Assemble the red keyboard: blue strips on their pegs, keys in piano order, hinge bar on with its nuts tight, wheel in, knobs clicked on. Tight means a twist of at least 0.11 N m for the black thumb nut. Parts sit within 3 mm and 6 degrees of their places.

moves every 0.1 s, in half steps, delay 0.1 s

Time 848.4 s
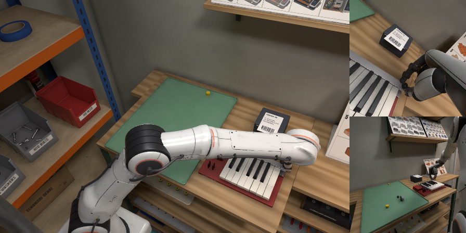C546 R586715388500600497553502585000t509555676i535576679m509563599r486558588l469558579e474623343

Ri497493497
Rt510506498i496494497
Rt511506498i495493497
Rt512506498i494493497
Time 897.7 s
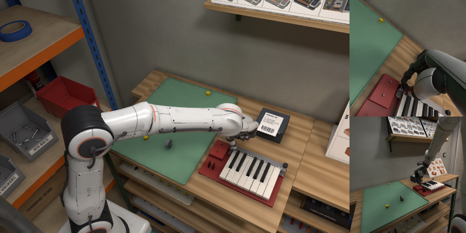C546 R541714415500600496554503584000t510553677i531579678m509563599r486558588l469557580e442607346

Rt511509497i495492497
Rt511510496i496491496
hold
Rt504499500i498501500
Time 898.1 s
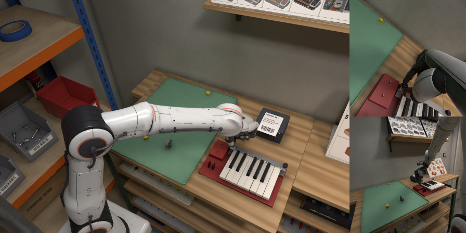C546 R542714416500600496554503584001t518550677i524582678m509563599r486558588l469557580e442607346

Rt502497500i499503500
Rt501495500i499505500
Rt497497499i502503499
R500500498t491500500i508500500
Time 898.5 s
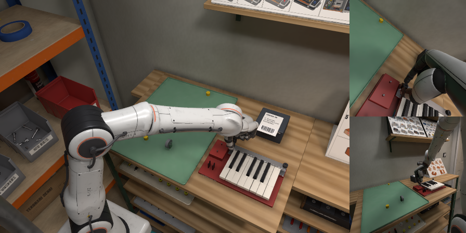C546 R541714416499600496554503584008t520546676i523586678m509563599r486558588l469557580e442607346

Rt486505500i513496500
Rt486509500i513492500
R498498500t493509500i507492500
Rt502510499i500491499
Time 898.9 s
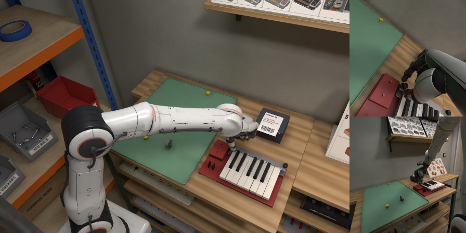C546 R541714415499600496554503584000t505551677i537581678m509563599r486558588l469557580e442607346

Rt508510499i495490498
Rt509510499i494490497
Rt510505500i496495498
Rt510505499
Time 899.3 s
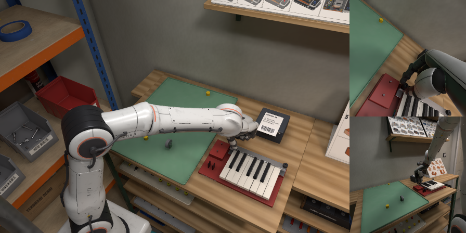C546 R541714416499600496554503584000t507556677i534575678m509563599r486558588l469557580e442607346

Rt511505498i497495497
Rt511506498i495495497
Rt512506498i494495497
Rt512507498i494494497
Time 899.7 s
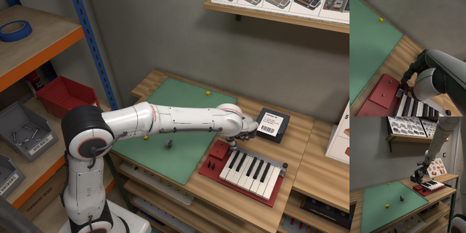C546 R541714416499600496554503584000t510553676i530579678m509563599r486558588l469557580e442607346

Rt512509497i495492497
Rt511510497
hold
Rt504498500i499502500
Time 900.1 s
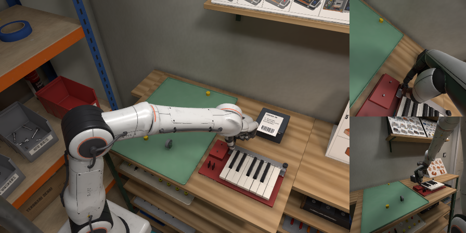C546 R541714416499600496554503584002t518550677i523582678m509563599r486558588l469557580e442607346

Rt502495499i499505499
Rt500496499i500505499
Rt494498500i506502500
Rt487503500i511498500
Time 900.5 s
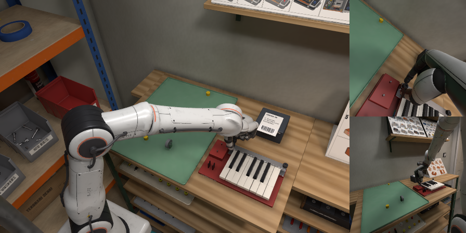C546 R541714416499600496554503584008t520545676i523586677m509563599r486558588l469557580e442607346

Rt485508500i513493500
Rt489510500i509491500
Rt498510500i503491500
Rt506510499i497490498
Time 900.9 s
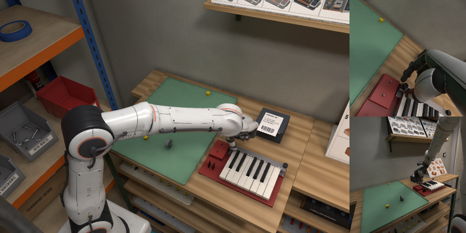C546 R541714416499600496554503584000t504553677i537579678m509563599r486558588l469557580e442607346

Rt510510499i494490497
Rt510506499i495494498
Rt510505499i496495498
Rt511505499
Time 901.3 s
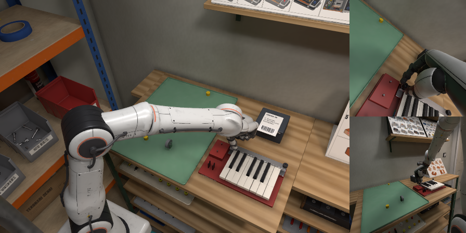C546 R541714416499600496554503584000t507556676i533576678m509563599r486558588l469557580e442607346

Rt511505498i496495497
Rt512506498i495495497
Rt513507497i495494496
Rt513509497i495493496
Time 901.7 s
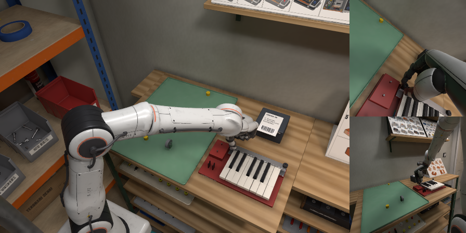C546 R541714416499600496554503584000t511552676i529580678m509563599r486558588l469557580e442607346

Rt511510497i496491497
hold
Rt502500499i498501500
Rt500497499i499504499
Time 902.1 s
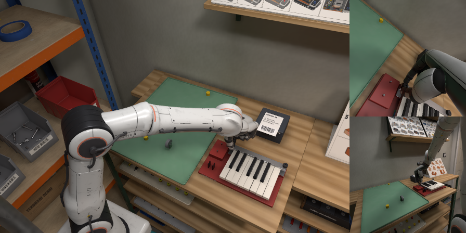C546 R541714416500600496554503584003t521549677i523583678m509563599r486558588l469557580e442607346

Rt499496499i499505499
Rt495498500i503503500
Rt489501500i509499500
Rt485506500i513494500
